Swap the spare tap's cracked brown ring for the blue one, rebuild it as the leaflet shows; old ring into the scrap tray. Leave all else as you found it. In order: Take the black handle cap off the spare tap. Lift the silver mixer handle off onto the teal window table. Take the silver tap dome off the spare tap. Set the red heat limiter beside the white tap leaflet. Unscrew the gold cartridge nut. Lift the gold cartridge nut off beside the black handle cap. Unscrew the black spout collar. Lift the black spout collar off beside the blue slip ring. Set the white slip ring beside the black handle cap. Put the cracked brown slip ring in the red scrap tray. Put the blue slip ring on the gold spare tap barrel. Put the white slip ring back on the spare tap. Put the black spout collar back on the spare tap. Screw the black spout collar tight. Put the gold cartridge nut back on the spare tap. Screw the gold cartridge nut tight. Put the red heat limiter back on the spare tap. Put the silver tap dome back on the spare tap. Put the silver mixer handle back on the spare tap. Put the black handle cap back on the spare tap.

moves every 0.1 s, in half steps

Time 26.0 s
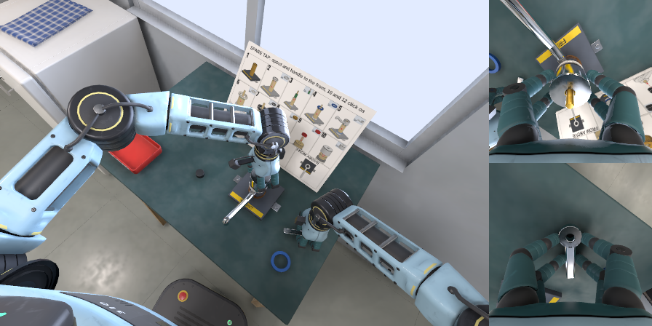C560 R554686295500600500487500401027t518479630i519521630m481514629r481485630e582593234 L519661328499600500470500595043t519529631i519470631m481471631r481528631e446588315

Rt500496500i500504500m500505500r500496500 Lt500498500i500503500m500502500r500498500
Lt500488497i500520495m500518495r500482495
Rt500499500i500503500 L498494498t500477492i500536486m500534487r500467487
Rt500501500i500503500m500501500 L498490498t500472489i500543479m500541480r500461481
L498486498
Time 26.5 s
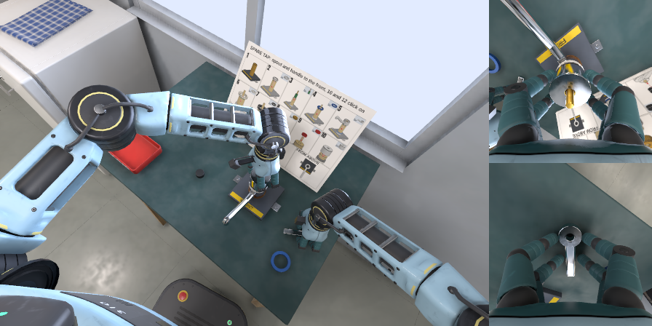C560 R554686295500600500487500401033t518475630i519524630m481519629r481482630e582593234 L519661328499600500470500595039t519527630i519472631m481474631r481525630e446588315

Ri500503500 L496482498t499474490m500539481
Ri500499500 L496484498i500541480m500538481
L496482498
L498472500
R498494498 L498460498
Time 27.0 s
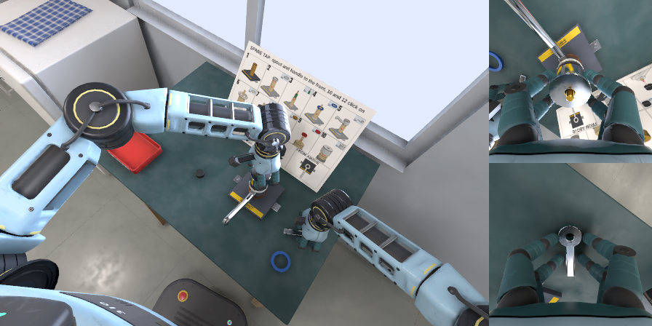C560 R554686295500600500487500401033t518476630i519525630m481519629r481481630e582593234 L519658328500600500470500595039t520527630i519472631m481474631r481525630e446586315

R498468498 L498444498
R498436498m500504500r500496500 L496430498
R498396500t500499501i500500501m500505501r500495501 L496420498
R494370503500496500500t500498501i500501501m500505501r500494501 L492418497
R485356508498488500500m500504501e496444484 L471420495
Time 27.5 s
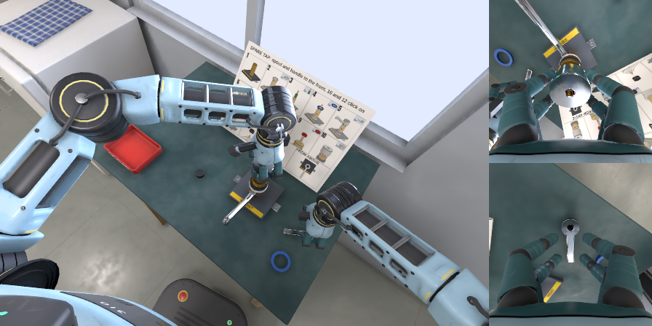C560 R554674295500600501487501401034t518475631i519525631m481523630r481477630e583588230 L519645328500600500470500595039t520527630i519472631m481474631r481525630e444580314

R470352517498478500500m500503501 L445426492
R447362534498462500500 L406446488e408450520
R427378550498446500500r500499500 L374468485
R404404565498430500500 L351488482
R389428576500418500500 L343500479
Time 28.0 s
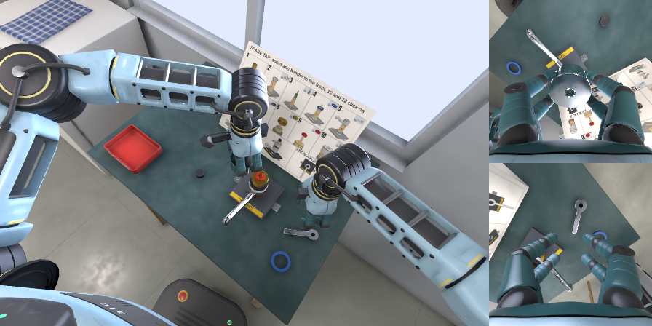C560 R545648302500600500513500401035t518474631i519525631m481525631r481475631e578578235 L503635326500600501470500595039t520527630i519472631m481474631r481525630e427571318

R380456583500408500500 L343516477
R377478588500404500500 L347532476
R378500585500406500500e409512606 L359560477
R386522579502412502500e410522596 L375584479
R416544557502436502500 L402612482
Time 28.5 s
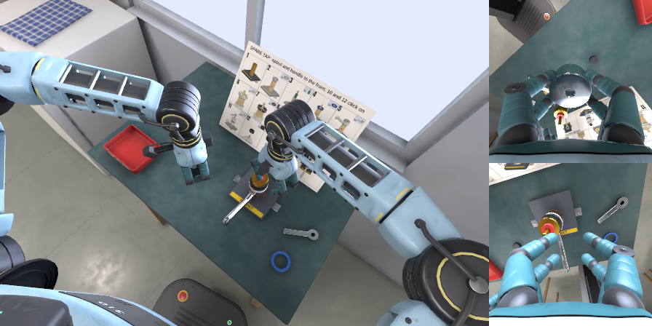C560 R522644319500600498567499426035t518474631i519526631m481525631r481475631e563578255 L475643322501600500470500595039t520527630i519472631m481474631r481525630e399573319

R449556534504460502500 L428632486e456548507
R479548512 L459642488
R494532503 L479642490
L491626493
L495600494
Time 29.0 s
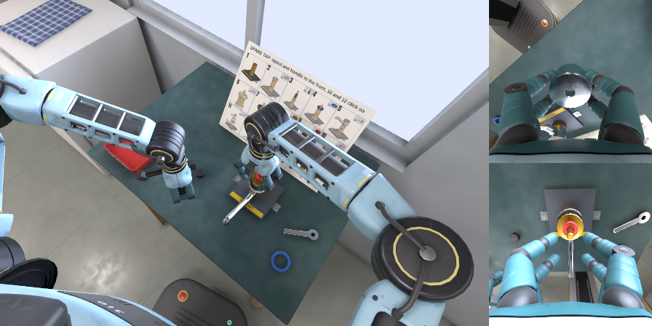C560 R516652323500600500579500439035t518474631i519526631m481526631r481475631e558582260 L465669321499600499470501595039t520527630i519472631m481474631r481525630e396583321

R500500498500500500500 L498564496
hold
L500512496
hold
hold
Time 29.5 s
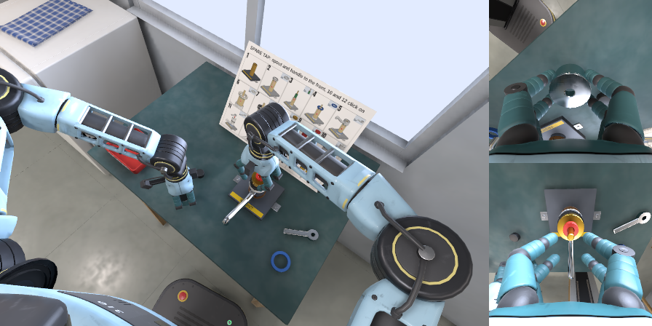C560 R516652323500600500579500439035t518474631i519526631m481525631r481475631e558582260 L465677321500600499470500595039t520527630i519472631m481474631r481525630e397587322

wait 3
R502500496 L502498498i501541480m501538481r501464482
R503500494 L504498498
Li501541480m501538481r501464482
Li501541480m501538481r501463482
Li501541480m501538481r501463482
Li501541480m501538481r501464482
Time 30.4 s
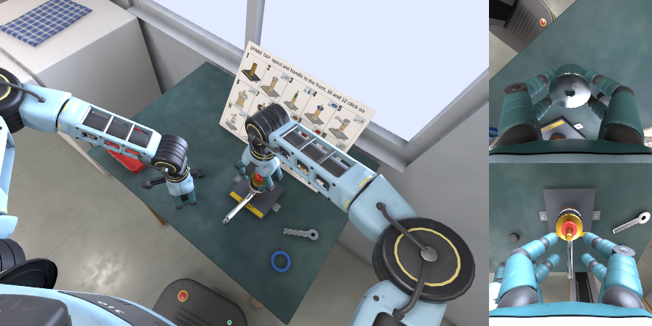C560 R516652323500600500579500439035t518474631i519526631m481526631r481475631e558582260 L465677321500600499470500595039t520527630i519472631m481474631r481525630e398587322

Li501541480m501538481r501464482
Li501541480m501538481r501464482
R500506500t500505500i500495500m500495500r500504500 L502506498t499480493i502535485m502532486r502470487
R498516502 L500516498t499483495i502529489m502526490r502476491
R498524502i500496500m500496500 L500524498t499486496i502525491m502522492r502480493
R500528500t500503499i500495499m500495499r500505499 L500528498t499488497i502522493m502519494r502482495
R500526498t501500500i500499500m500499500r500501500 L500526498t499491498i502517495m502514496r502487496
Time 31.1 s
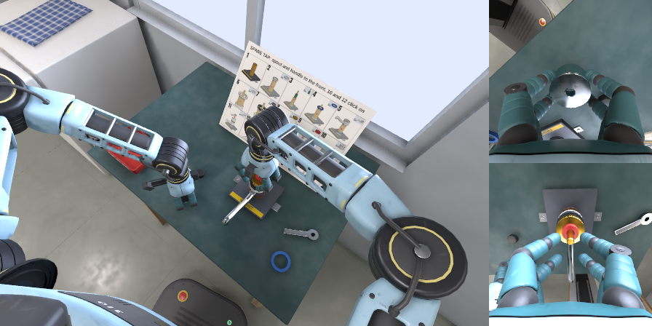C560 R516655323500600499579500439025t518479631i519521631m481521631r481479630e558584261 L465680321499600499470500595040t519527630i519472631m481474631r481526630e399588323

R500522498 L500522498t499494499i502513497m502510498r502491498
R500516498t500499501 L500516498t499493499i502514496m502511497r502490497
R500510498i500501500m500501500 Lt499492499i502515496m502512497r502488497
Lt499491499i502516496m502513497r502487497
Lt499491498i502515496m502512497r502487497
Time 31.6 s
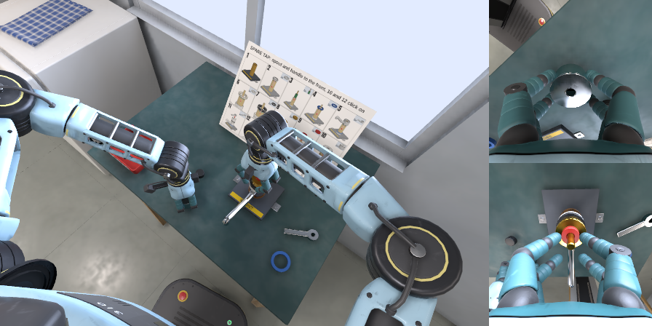C560 R516658324500600500579500439025t519480631i519521631m481520631r481479631e558585261 L465684321500600499470500595041t519529631i519472631m481474631r481527631e400590323

Li502515496m502512497r502488497
Li502514496m502512497r502488497
Li502514496m502512497r502488497
Rt500505500i500496500m500496500r500504500 Lt500496500i501507499m501506499r501494499
R500504496498498500500 Lt500500501i500500501m500501500r500500501
R502502496i500501500m500496500 Lt500502500i500498500m500498500r500502500
R502504496498500500500t500500499m500496500r500504501 Lt500504500i500496500m500496500r500504500
